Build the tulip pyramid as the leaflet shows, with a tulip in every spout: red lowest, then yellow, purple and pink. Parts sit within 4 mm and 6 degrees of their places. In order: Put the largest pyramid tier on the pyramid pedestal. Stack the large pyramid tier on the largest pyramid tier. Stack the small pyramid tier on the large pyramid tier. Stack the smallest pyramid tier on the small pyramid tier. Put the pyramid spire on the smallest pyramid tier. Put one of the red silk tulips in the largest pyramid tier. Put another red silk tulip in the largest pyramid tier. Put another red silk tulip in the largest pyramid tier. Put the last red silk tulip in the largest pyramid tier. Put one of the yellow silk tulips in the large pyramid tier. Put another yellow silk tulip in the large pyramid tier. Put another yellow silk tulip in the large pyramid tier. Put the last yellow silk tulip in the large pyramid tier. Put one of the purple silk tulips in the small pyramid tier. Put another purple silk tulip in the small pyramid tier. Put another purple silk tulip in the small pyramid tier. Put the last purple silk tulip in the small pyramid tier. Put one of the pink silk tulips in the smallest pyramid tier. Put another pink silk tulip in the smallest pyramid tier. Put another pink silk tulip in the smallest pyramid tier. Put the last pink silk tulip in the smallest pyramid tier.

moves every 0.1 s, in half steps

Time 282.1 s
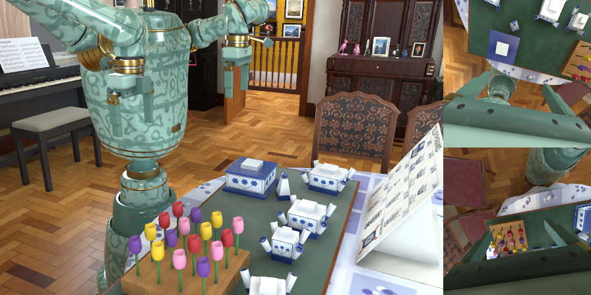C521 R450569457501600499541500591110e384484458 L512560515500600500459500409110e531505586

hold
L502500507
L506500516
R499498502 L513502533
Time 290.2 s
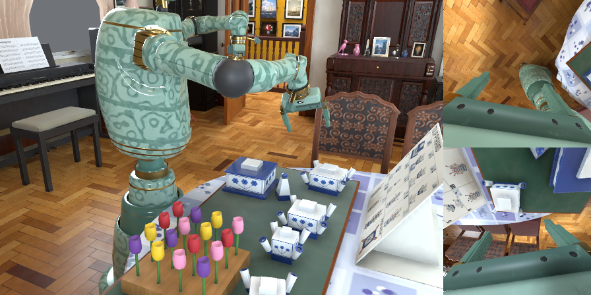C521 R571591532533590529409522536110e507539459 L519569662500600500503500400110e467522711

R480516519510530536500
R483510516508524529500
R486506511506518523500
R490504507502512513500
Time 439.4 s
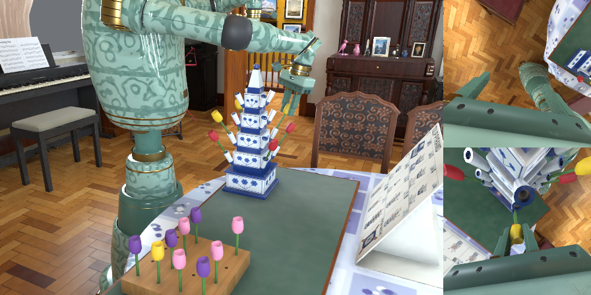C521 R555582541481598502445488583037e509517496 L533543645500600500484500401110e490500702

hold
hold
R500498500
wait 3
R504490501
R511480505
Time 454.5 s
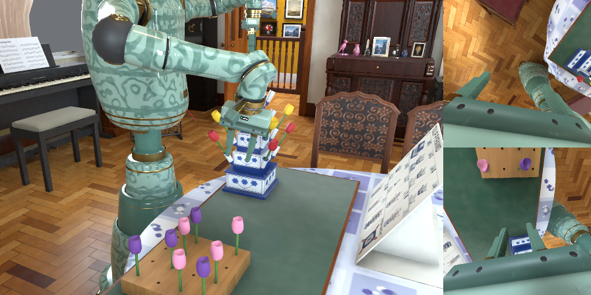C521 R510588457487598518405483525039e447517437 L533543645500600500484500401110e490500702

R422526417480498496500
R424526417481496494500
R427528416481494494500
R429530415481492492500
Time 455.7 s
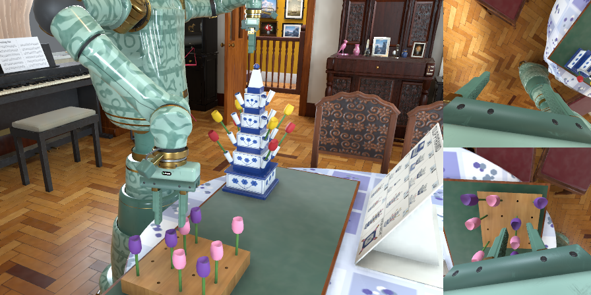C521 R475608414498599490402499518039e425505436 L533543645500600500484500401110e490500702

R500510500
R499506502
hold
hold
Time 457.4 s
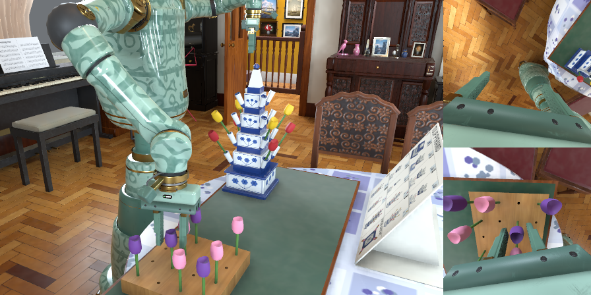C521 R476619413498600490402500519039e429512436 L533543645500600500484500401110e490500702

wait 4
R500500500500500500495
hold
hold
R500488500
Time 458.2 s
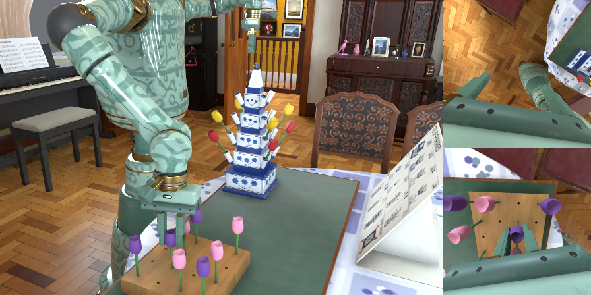C521 R476619413498600490402500519024e429512436 L533543645500600500484500401110e490500702

R500474500
R500452500
R504434501
R516416501500498500500
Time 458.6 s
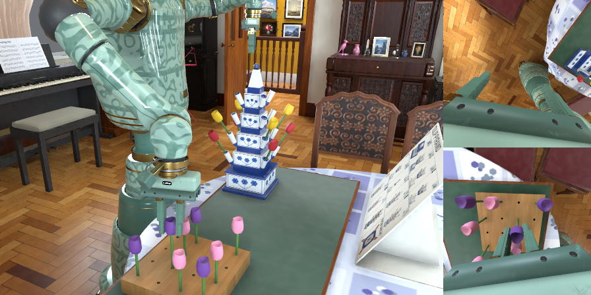C521 R476610413498599490402500519024e426507436 L533543645500600500484500401110e490500702

R531406501502496501500
R549408510508490502500
R564416523513482500500
R571430544515476498500
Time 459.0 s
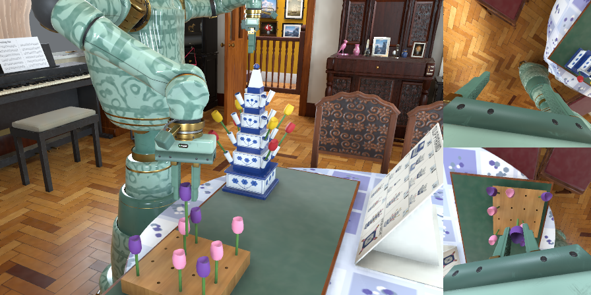C521 R486591415499600494401500511024e424503436 L533543645500600500484500401110e490500702

R567444563517472499500
R564456581520470497500
R559462590520472497500
R556468594518472497500
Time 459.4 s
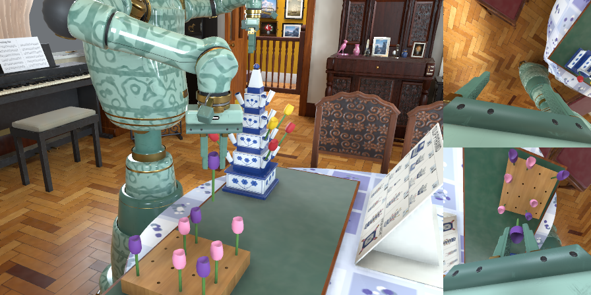C521 R499581431500600507400501491024e429506435 L533543645500600500484500401110e490500702

R553470597518470497500
R550468598518470497500e544518500
R551468596518472497500e551514503
R553464595518472497500e553518505
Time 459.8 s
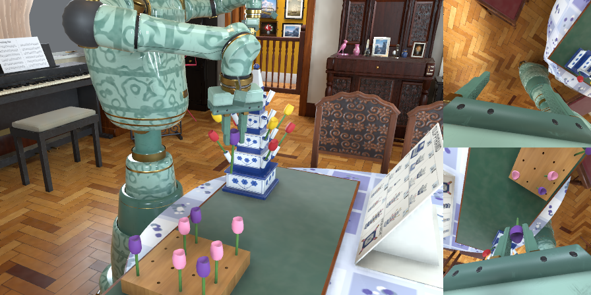C521 R510574452500598518405505470024e439510436 L533543645500600500484500401110e490500702

R552464592518470497500
R553462590516470494500
R555460589516470494500
R554458587516470494500
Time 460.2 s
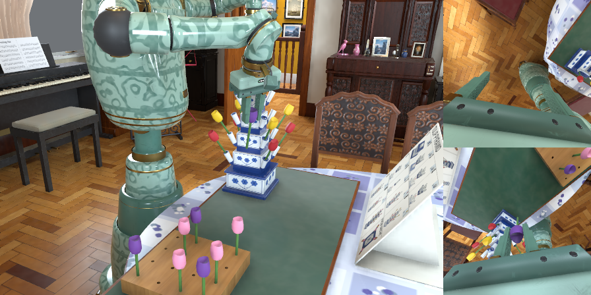C521 R522566471497596529414513451024e452515438 L533543645500600500484500401110e490500702

R554458585516470494500
R553458582514470496500
R550460579514472496500
R543468573512478495500
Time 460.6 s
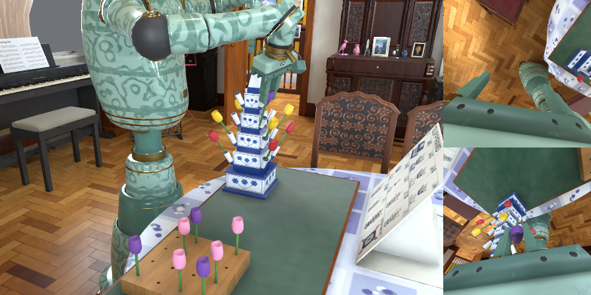C521 R533557489492592538427521435024e469516445 L533543645500600500484500401110e490500702

R538476563509484496500
R527486550505490497500
R518496539
R508506523
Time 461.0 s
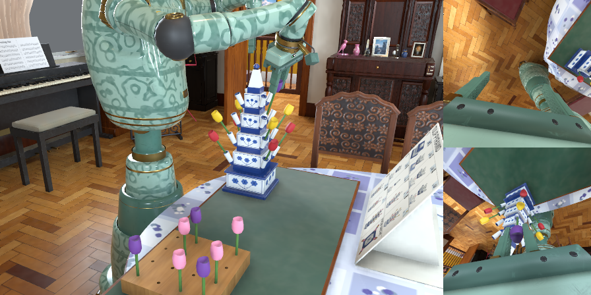C521 R539554500491591541433525430024e478517450 L533543645500600500484500401110e490500702

R500510513
R496510505
hold
hold
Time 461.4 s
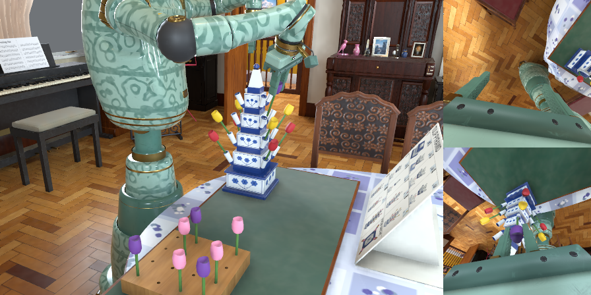C521 R539556502491591541433525430024e478518451 L533543645500600500484500401110e490500702

hold
R495502503502498501500
R493504504503498503500
R492506506503498503500
R494508507503500503500
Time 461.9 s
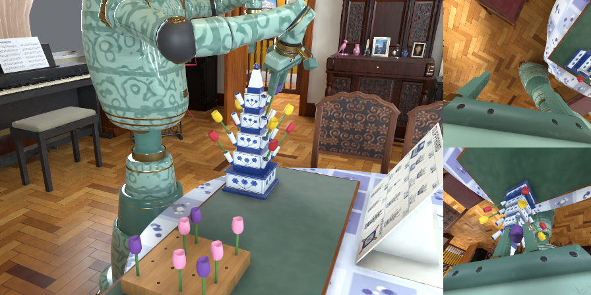C521 R538556503489590543434525430024e478519451 L533543645500600500484500401110e490500702

R493512508
R495516511
R494520513
R494524513
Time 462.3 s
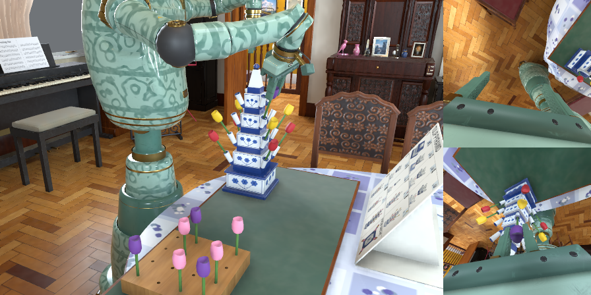C521 R537560505489589543433525430024e478521451 L533543645500600500484500401110e490500702

R494526513
R494526513
R497518512
R498510508
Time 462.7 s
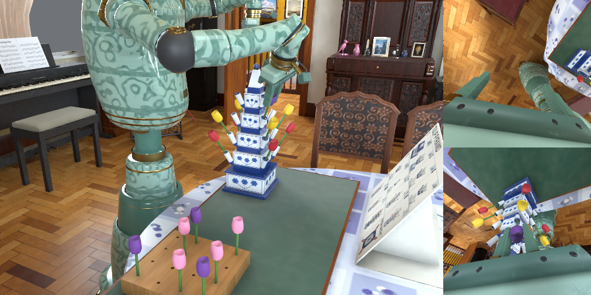C521 R536565507489589543433525430024e477524452 L533543645500600500484500401110e490500702

R497504503
hold
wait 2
R500500500500500500500
hold
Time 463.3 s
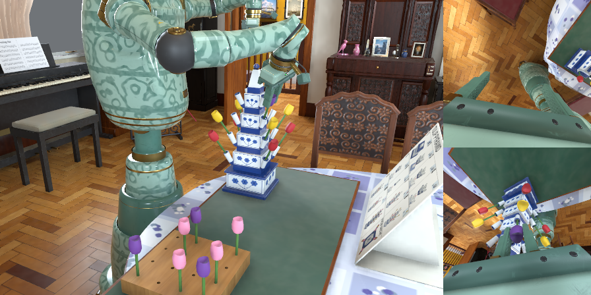C521 R536565508489589544433526430024e477524452 L533543645500600500484500401110e490500702

hold
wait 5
R500500500500500500515
hold
hold
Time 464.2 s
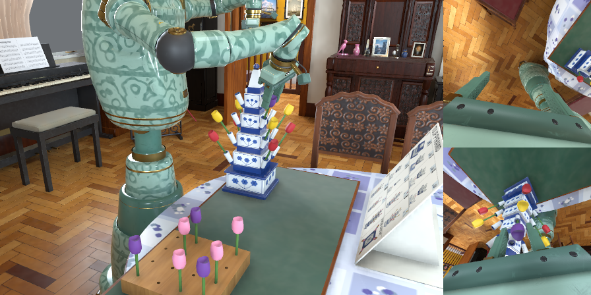C521 R536566508489589544433526430039e477524452 L533543645500600500484500401110e490500702

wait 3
R499492496
R501484490
R505472483
R509464476
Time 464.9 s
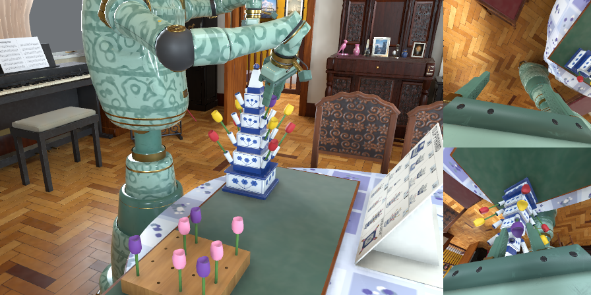C521 R537562506489589544433526430039e477522451 L533543645500600500484500401110e490500702

R509462469499502502500
R505466462499506502500
R503470449501518502500
R500470435501528502500
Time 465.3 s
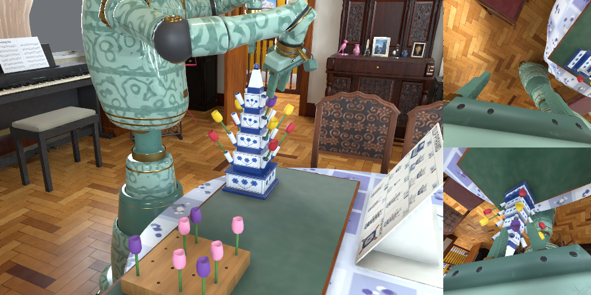C521 R538555497491589544429525435039e476518449 L533543645500600500484500401110e490500702

R497474432501534504500
R494480436500536506500
R491488437500538506500
R488492436501538504500
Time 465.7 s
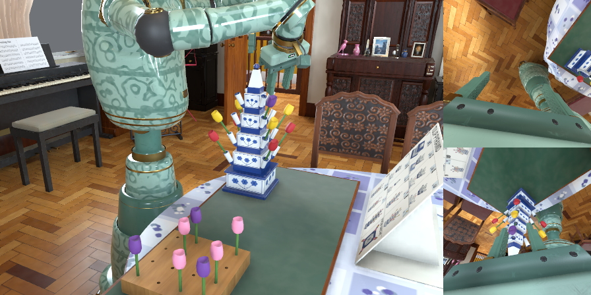C521 R538551483499589547413523456039e467514444 L533543645500600500484500401110e490500702

R482496434501538504500
R477498435502538507500
R475502434502538507500
R475506434501538504500
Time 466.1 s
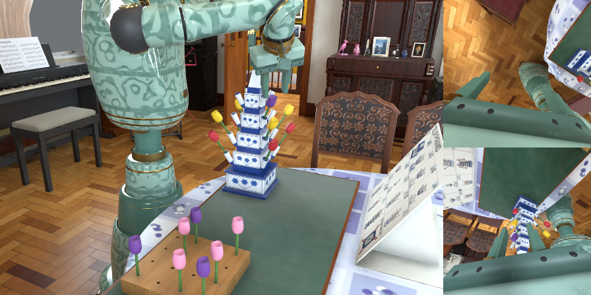C521 R533551469509588547403519482039e456512439 L533543645500600500484500401110e490500702

R473512436501538504500
R469514435501538504500
R467516436500540506500
R467518436500538506500
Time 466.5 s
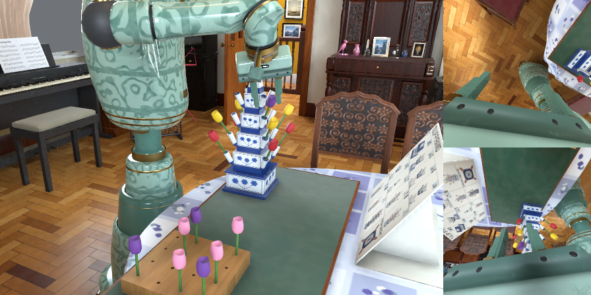C521 R527554455519588543402516511039e444510436 L533543645500600500484500401110e490500702

R466520438500538506500
R466522438501538504500
R464522439501538504500
R464524439501538504500
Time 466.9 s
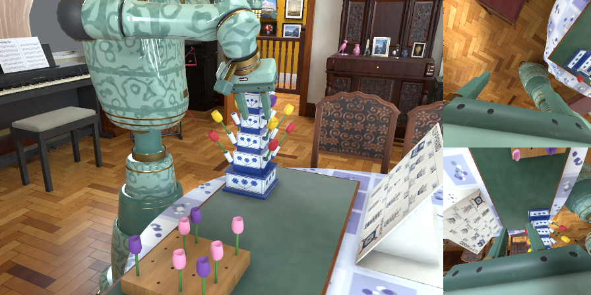C521 R520558442527588538408512538039e434506435 L533543645500600500484500401110e490500702

R464526439500538506500
R464528439500538506500
R466528440501538504500
R466530440501540504500
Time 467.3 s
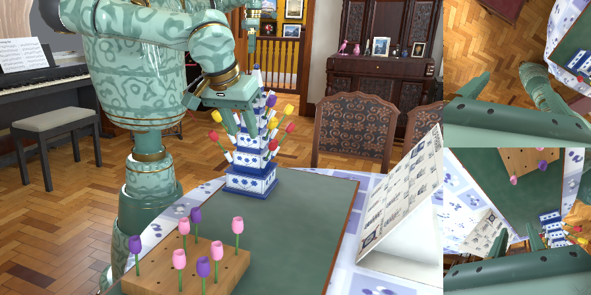C521 R513564429534589530422508562039e426503435 L533543645500600500484500401110e490500702

R463532441501540504500
R465532442501538504500
R466534444500538506500
R468536445500538506500
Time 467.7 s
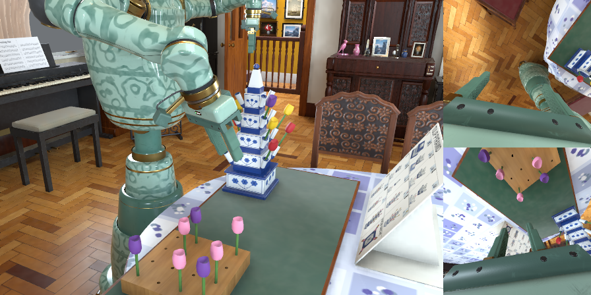C521 R505571416538590521443505582039e422501436 L533543645500600500484500401110e490500702

R468540447500538506500
R470540445501538504500
R473542448501540504500
R476544453501540504500
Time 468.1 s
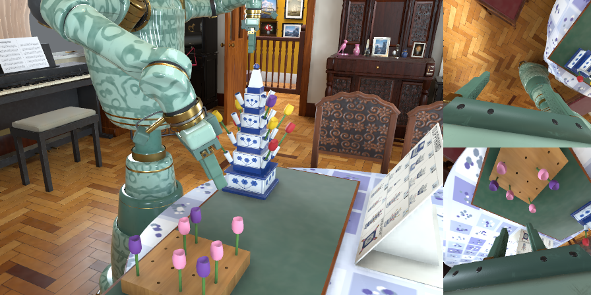C521 R499580405539592511468502595039e422501436 L533543645500600500484500401110e490500702

R479548456500538506500
R483550459500538506500
R488552463501538504500
R491554468501536504500
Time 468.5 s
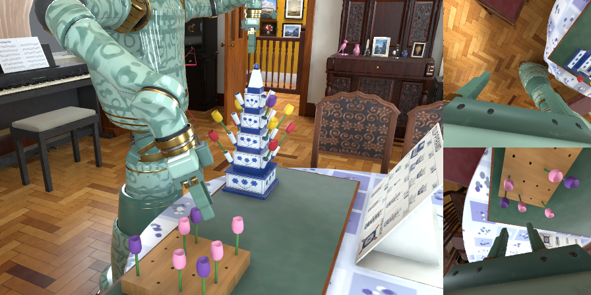C521 R496591396537593501496500600039e426505436 L533543645500600500484500401110e490500702

R493558473501532504500
R498560479501528504500
R500554485499520504500
R500546492499510502500
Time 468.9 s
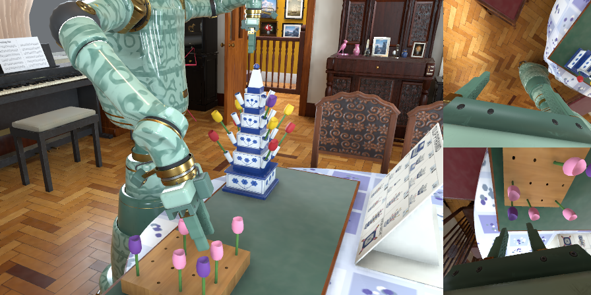C521 R495603391534594495516500599039e431512436 L533543644500600500484500401110e490500702

R501532496500504500500
R500520500
R500510500
R499506502
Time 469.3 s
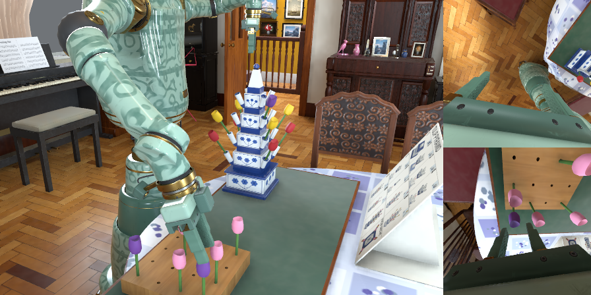C521 R495608391534594494518499598039e434516436 L533543645500600500484500401110e490500702

hold
hold
hold
hold
R497508497498500499500
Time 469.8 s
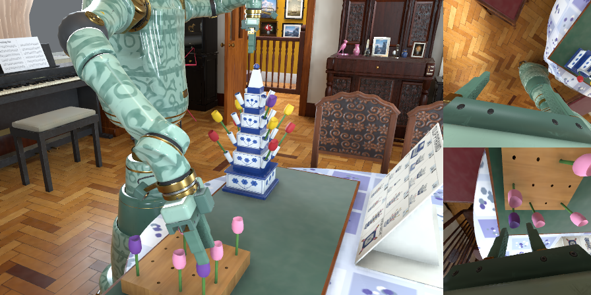C521 R495609391534594494518500598039e434516436 L533543645500600500484500401110e490500702

R495518494
R495532496498502499500
R499542498e521526506
R500540500e523526507
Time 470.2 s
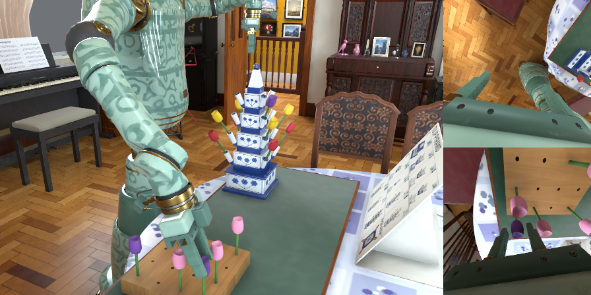C521 R495616390534594493518501598039e437520437 L533543645500600500484500401110e490500702

R500526500
R498514499
hold
hold
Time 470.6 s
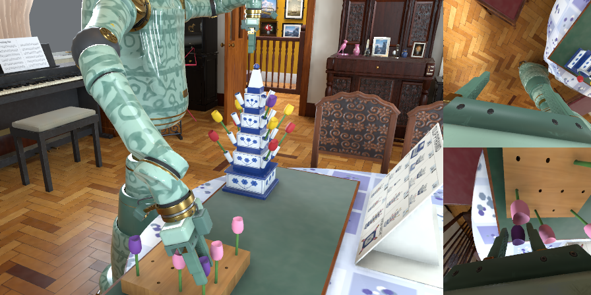C521 R495619390534594493518501598039e439523438 L533543645500600500484500401110e490500702

R499498502500500500481
hold
R500500500
hold
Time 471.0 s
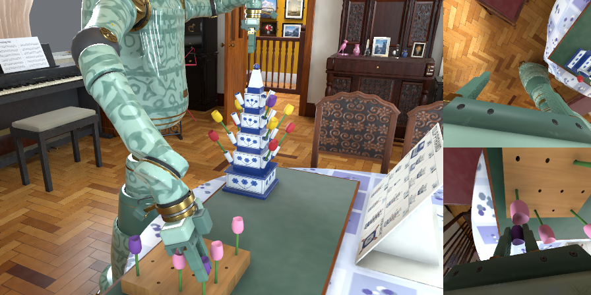C521 R495619390534594493518501598024e439523438 L533543645500600500484500401110e490500702

hold
hold
R500490500
R500478500
R500454500
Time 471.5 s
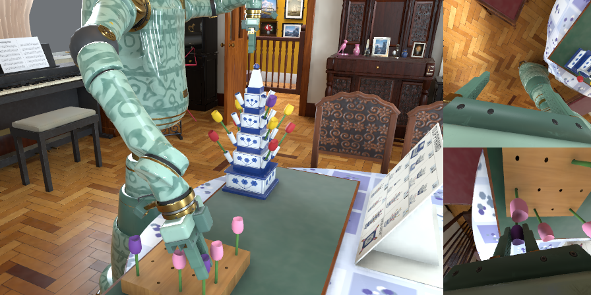C521 R495617390534594493519501598024e438521437 L533543644500600500484500401110e490500702

R502436501
R512422503
R527416508
R547416516499498504500
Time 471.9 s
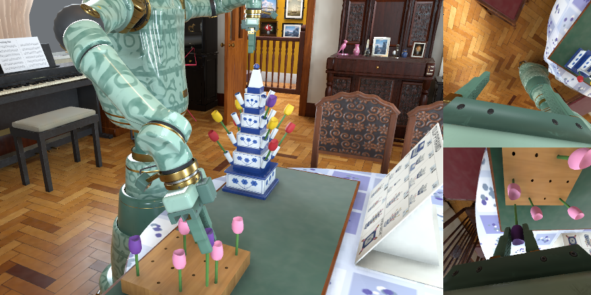C521 R497602391534594493519501598024e432512436 L533543645500600500484500401110e490500702

R564422523498498506500
R575430530496500507500
R579436538495500509500
R578440548493500510500
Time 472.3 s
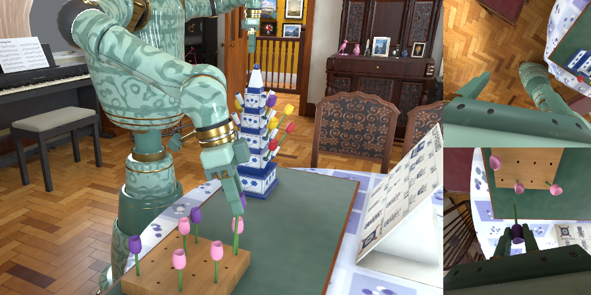C521 R512586397529595490518504598024e436510435 L533543645500600500484500401110e490500702

R574446555493502510500
R569450564493502510500
R565452571495500509500
R558454580495500509500e550496506
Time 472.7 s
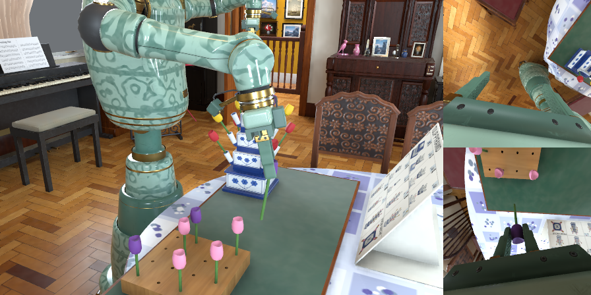C521 R527575410522596485518511598024e445512436 L533543645500600500484500401110e490500702

R552456586495500511500
R547458589495500511500
R542462592497500510500
R539464595497500510500
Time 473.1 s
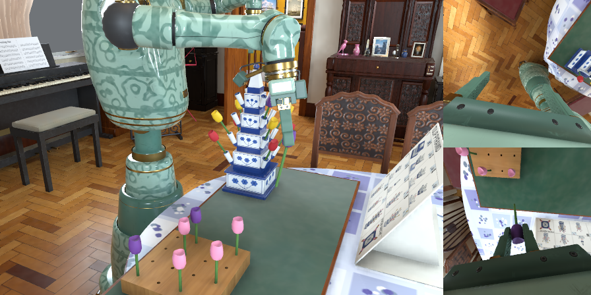C521 R537566429516597481518516597024e456511439 L533543645500600500484500401110e490500702

R536466598497500512500
R533468601497500512500
R530470603497500510500
R528474602497500510500
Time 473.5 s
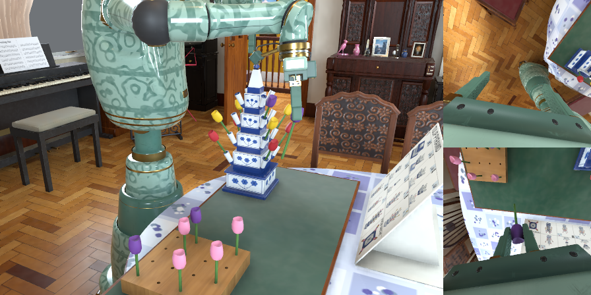C521 R544559450508597479517520597024e469509444 L533543645500600500484500401110e490500702

R526476603499500510500
R523480605499500510500
R523482607499500510500
R520482608499500510500
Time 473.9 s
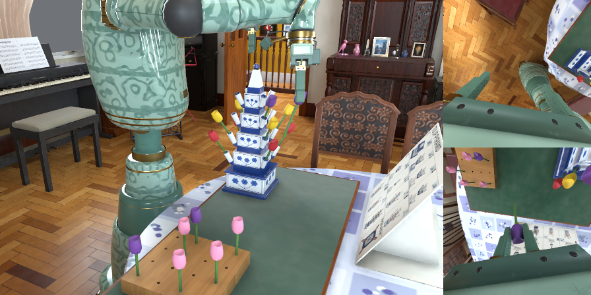C521 R550555472501597477515522596024e484505453 L533543645500600500484500401110e490500702

R520484608499500510500
R518488608499500510500
R518490608500500508500
R516492609500500508500
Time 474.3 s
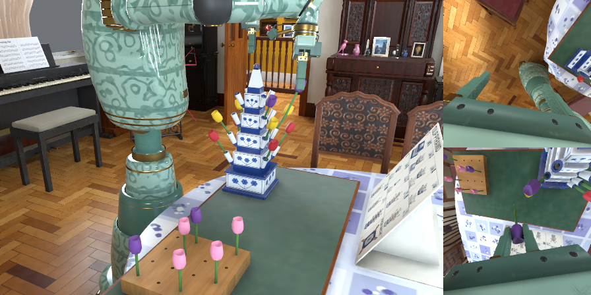C521 R554552495494597476514525596024e497500467 L533543645500600500484500401110e490500702

R516492609501500511500
R514494608501498511500
R513498610502498509500
R512502608500500506500
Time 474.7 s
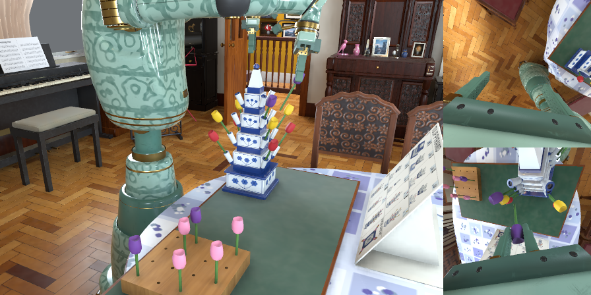C521 R557551519487596476512526596024e507497487 L533543645500600500484500401110e490500702

R510502601500500506500
R508504588501498504500
R503508574501498502500
R499514552
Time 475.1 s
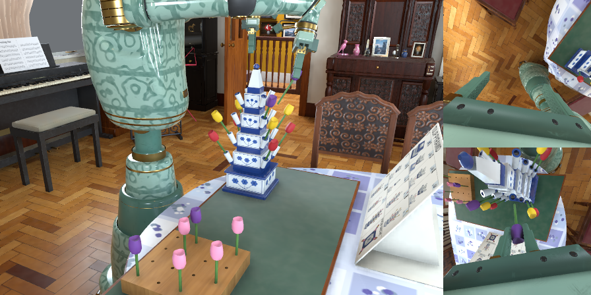C521 R559552538483596476510526596024e512497505 L533543645500600500484500401110e490500702

R496516534500500500500
R495514517
R493512504
R494508498
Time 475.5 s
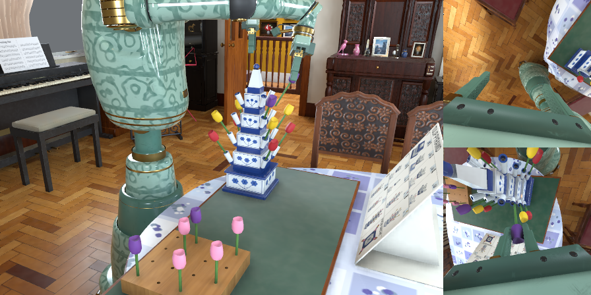C521 R558555543483595475510526596024e512499509 L533543645500600500484500401110e490500702

R497504497
R498502499
R498500499
hold
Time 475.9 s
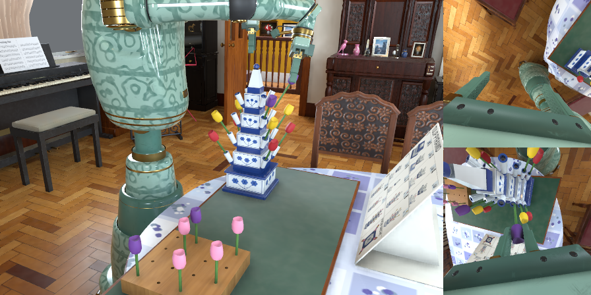C521 R558556542483596476510526596024e512500508 L533543645500600500484500401110e490500702

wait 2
R499500498
R498504493
R496506491501500498500
R495508490e497512480
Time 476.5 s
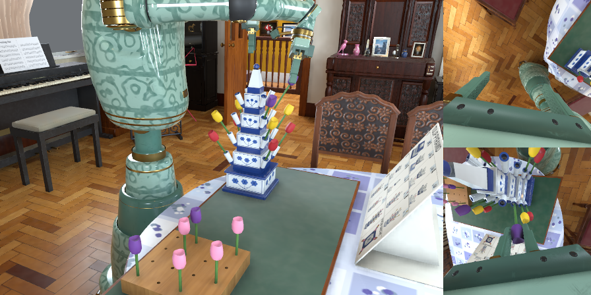C521 R557557541484596476510526596024e512500507 L533543645500600500484500401110e490500702

R492512491
R491516495
R488520497
R487522496
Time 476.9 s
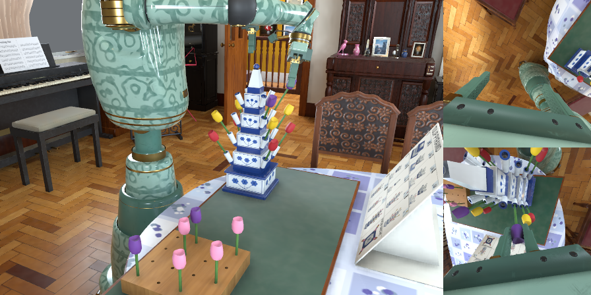C521 R556560540484596476510526596024e512503504 L533543645500600500484500401110e490500702

R485524494
R485522494
R488516497
R494510498
